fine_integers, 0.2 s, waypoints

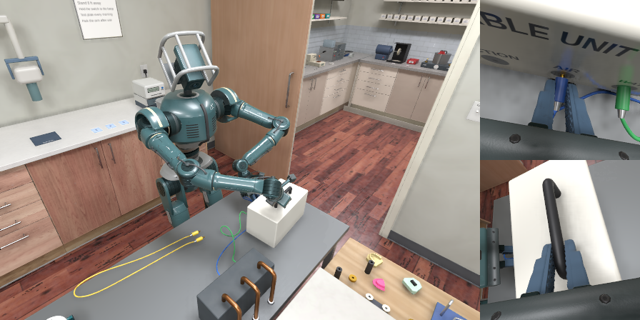R 562 33 186, -23 64 -73, 97 9 -23, 14. L 440 61 59, 57 6 -82, 9 -100 -1, 14. Base. Camera 1022 -709 899, -58 62 -53, 72 69 2
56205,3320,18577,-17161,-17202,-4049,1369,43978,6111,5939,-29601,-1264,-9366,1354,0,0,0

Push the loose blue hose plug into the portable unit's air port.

55696,3341,16692,-17420,-17162,-3816,0,46133,6370,6008,-29374,-1406,-10018,26,-5,-8,-3
